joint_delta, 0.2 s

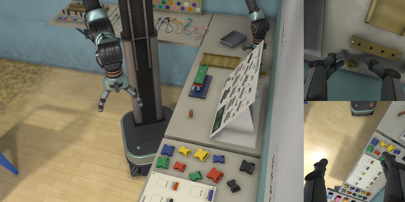R joints 45 -8 67 -6 -112 -87, 619 -169 323, 0 0 -100, 0 100 0, 126, tips 0 -75 146, 12 74 147, -12 74 147. L joints -38 57 80 61 -46 -24, 207 594 57, 2 6 -100, -96 27 0, 47, tips 0 32 146, 12 -31 146, -12 -32 146. Torso joints 901. Base. Camera 1468 -152 1102, -73 9 -68, 19 98 -8

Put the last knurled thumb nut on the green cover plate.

R500500501500500500500t500500500i500500500m500500500 L585469399517474398499t500500500i500500500m500500500 B500500500
